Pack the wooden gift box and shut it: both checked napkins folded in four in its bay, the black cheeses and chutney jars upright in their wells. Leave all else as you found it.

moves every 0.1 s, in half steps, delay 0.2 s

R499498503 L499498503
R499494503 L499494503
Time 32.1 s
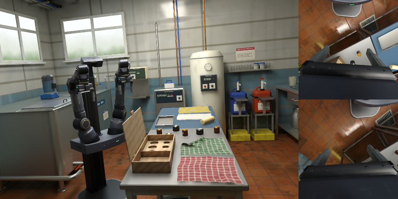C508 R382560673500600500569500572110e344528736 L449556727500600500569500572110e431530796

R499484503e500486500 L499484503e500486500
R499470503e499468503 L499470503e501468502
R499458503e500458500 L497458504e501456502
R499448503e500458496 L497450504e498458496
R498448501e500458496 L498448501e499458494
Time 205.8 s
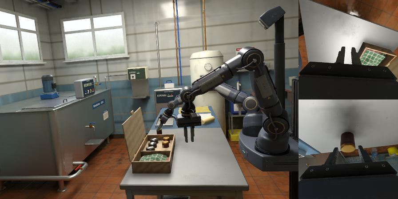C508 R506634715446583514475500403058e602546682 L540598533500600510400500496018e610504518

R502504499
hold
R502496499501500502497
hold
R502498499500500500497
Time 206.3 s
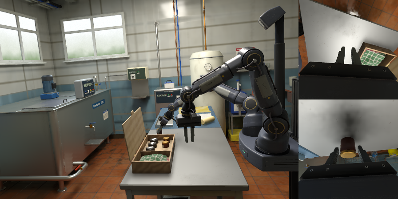C508 R506636715445583514475500403052e601547682 L540598533500600510400500496018e610504518

hold
R502498499498500501497
hold
R502498499500500500497
hold
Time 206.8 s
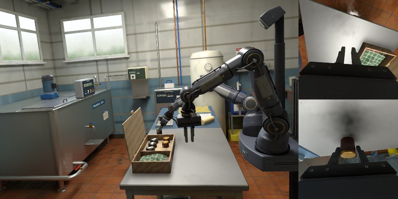C508 R506636715445582514475500403046e601547683 L540598533500600510400500496018e610504518

R502498499500500500497
hold
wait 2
R504452498
R503406496
R500384487
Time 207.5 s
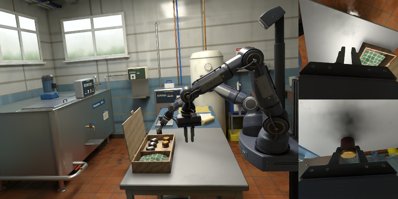C508 R506634715446583514475500403043e602545682 L540598533500600510400500496018e610504518

R503400471
R503428440
R503464409500498500500
R504488388500496500500
R505496390502496499500
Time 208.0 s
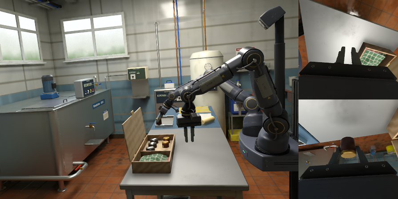C508 R507612703445583513476499403043e607530674 L540598533500600510400500496018e610504518

R507498389500496500500
R507500389
R506500387500498500500
R504498388500496500500
R506498387500496500500
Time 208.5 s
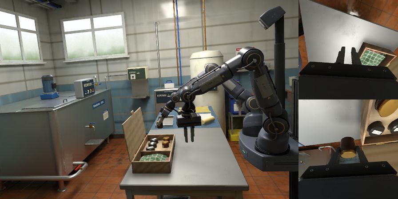C508 R508612674445583512478500402043e605520657 L540598533500600510400500496018e610504518

R507500391
R507500389500496500500
R505500390
R505500390500496500500
R507498389
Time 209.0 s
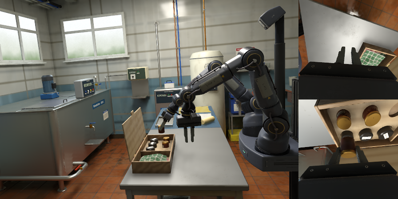C508 R509612644444583511481500402043e604516637 L540598533500600510400500496018e610504518

R507498389500498500500e501502430
R505500394500496500500
R505506408
R506516423
R505534453
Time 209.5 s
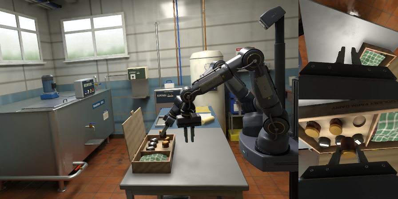C508 R510614614444583509484500401043e605517618 L540598532500600510400500496018e610504518

R503546476
R502534495
R502512499498498501500
hold
hold
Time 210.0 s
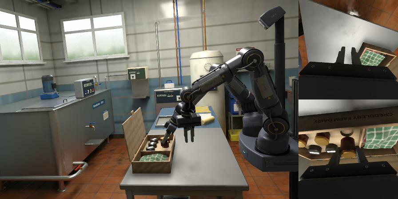C508 R510621609444583509485500401043e602521611 L540598532500600510400500496018e610504518

hold
hold
R502498504
R503498505
hold
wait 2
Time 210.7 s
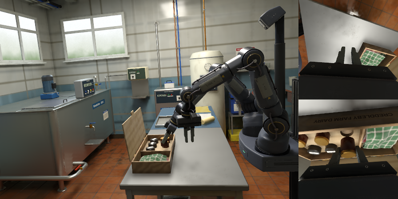C508 R510621609444583508485500401043e602521612 L540598532500600510400500496018e610504518

R500520500
R500542500
R500548500
R502540499
R503536501
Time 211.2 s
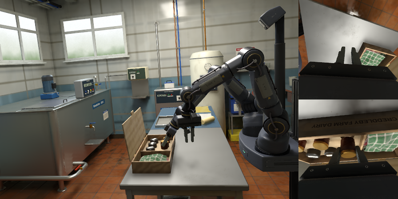C508 R510628609444583508485500401043e599525609 L540598532500600510400500496018e610504518

R503528501500500500507
R503518501
hold
hold
hold
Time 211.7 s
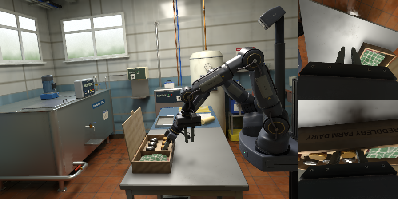C508 R510635609444583508485500401050e596529607 L540598532500600510400500496018e610504518

R503498501
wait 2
R503466501
R503436501
R503422501
R501426502
R492424502501500502500
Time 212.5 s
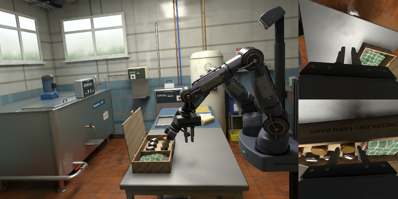C508 R510627609444583508485500401050e600523610 L540598532500600510400500496018e610504518

R483426502502500504506
R468422503502500513500
R454420503503500523511
R447416502505500527500
R445410501505500527510
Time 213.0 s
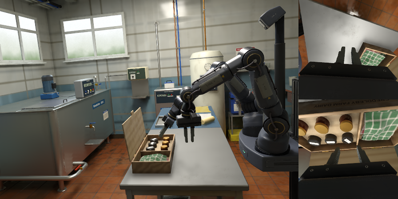C508 R505607609439579509485500401050e606517613 L540598532500600510400500496018e610504518

R444408504505500527500
R442410505505500527506
R444410504505500527500
R445410501505500527505
R445410503505500527500
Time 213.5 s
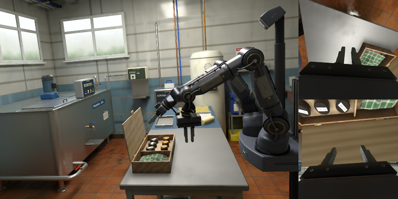C508 R489583610422561512485500401071e607517610 L540598532500600510400500496018e610504518

R450416503504500525500
R468446503501500515500
R490478503
hold
R504498503501500502500
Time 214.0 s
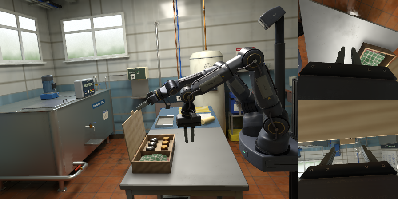C508 R477565610412546513485500401076e605519608 L540598532500600510400500496018e610504518

hold
R503500501
hold
hold
R484512504
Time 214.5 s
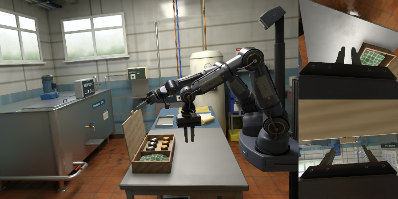C508 R477565610412545514485500401076e605519608 L540598532500600510400500496018e610504518

R463524507500500500497
R454530512
R461522511498500501500
R469518509498500501497
R476512506
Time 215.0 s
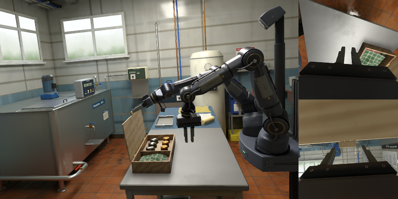C508 R468570611412546514485500401073e597527610 L540598532500600510400500496018e610504518

R486506503500500500497
hold
R503498501
R504498503501500502497
hold
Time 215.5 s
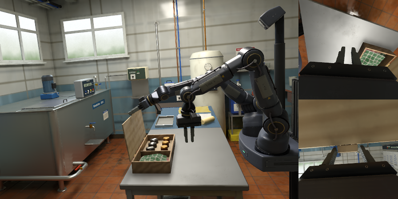C508 R464572612412546514485500401067e593531611 L540598532500600510400500496018e610504518

R503498501500500500497
R503498501
R504498503500500500497
hold
R503498501500500500497
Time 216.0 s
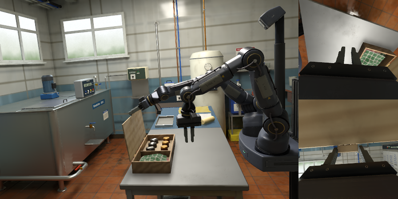C508 R464572612412545514485500401058e593531611 L540598532500600510400500496018e610504518

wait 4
R504498500
R504498498
R504498498
hold
hold
R541494493497500495500
R578490485497500490500
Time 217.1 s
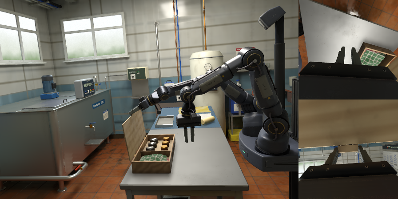C508 R465572612412546514485500401057e593531611 L540598532500600510400500496018e610504518

R597496482498500487500
R595504483498500487500
R593512484497498486500
R591520485497498486500
R591528485497500486500
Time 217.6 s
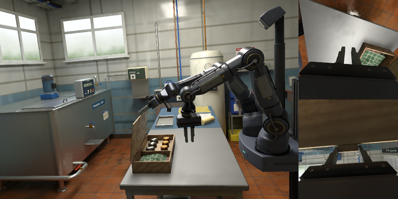C508 R486574609418555513484500401057e609516608 L540598532500600510400500496018e610504518

R587532485497500486500
R583542487497500486500
R580550489497500486500
R573558490497500486500
R567564491499500485500
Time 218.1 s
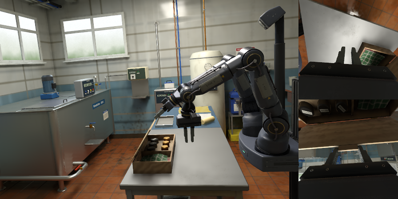C508 R506583605424564512485500401057e621509605 L540598532500600510400500496018e610504518

R563574492499502485500
R556578492497502486500
R548580493496500484500
R542584494496500484500
R532586497499502485500
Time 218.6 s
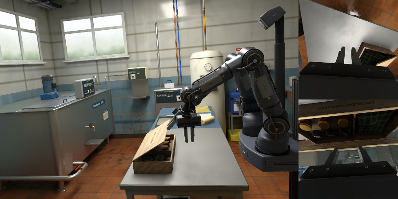C508 R522603603433574510485500401057e622510601 L540598532500600510400500496018e610504518

R523584497499502485500
R513564500
R507542501499500494500
R503532501499500494500
R501532502499502494500
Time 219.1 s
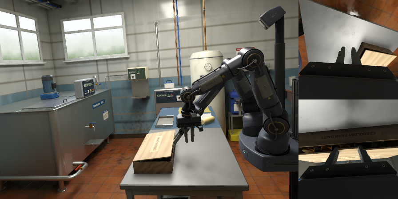C508 R528622602441580509485500401057e614517597 L540598532500600510400500496018e610504518

R501518502
hold
hold
hold
R502512504501500497523
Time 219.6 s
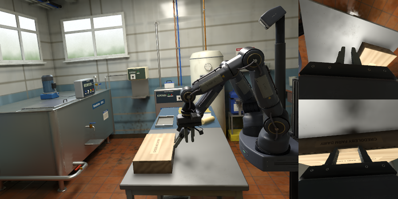C508 R528626602443582509485500401057e612518597 L540598532500600510400500496018e610504518

hold
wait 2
R502512499
R500502500
R506494499
R522470500
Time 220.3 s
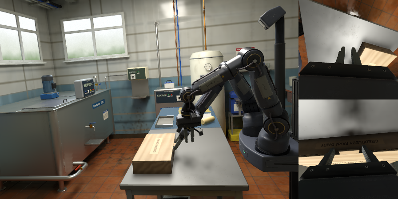C508 R528628602444582509485501401080e611519597 L540598532500600510400500496018e610504518

R539444498497500499503
R552430505498500496500
R556430517499500494509e556442561
R562430529499500489500
R567428540497502486506
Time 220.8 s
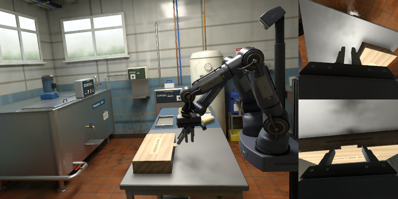C508 R536617602445583508485500401084e623508605 L540598532500599510400500496018e610504518

R572426544497502486500
R572424544499500485505
R572424544498500483500
R568430542496500484500
R543456527499500489500
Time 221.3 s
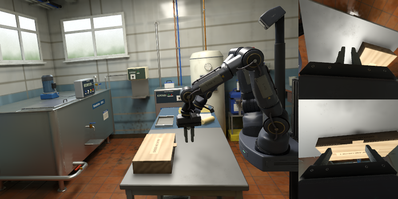C508 R554597612456590507484500401100e641497631 L540598532500600510400500496018e610504518

R516484510
hold
R502500499
hold
hold
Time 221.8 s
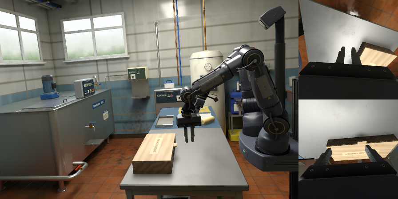C508 R561590617462592506485500401100e647496638 L540598532500600510400500496018e610504518

hold
hold
hold
hold
hold
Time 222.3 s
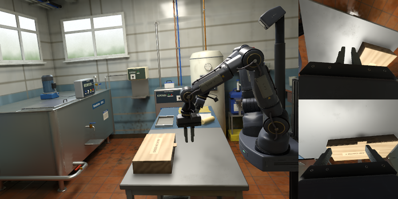C508 R561590617462592506484500401100e647496638 L540598532500600510400500496018e610504518

hold
hold
hold
hold
hold
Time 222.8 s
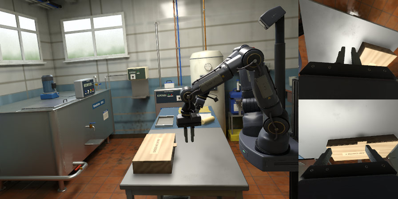C508 R561590617462592506484500401100e647496638 L540598532500600510400500496018e610504518

done
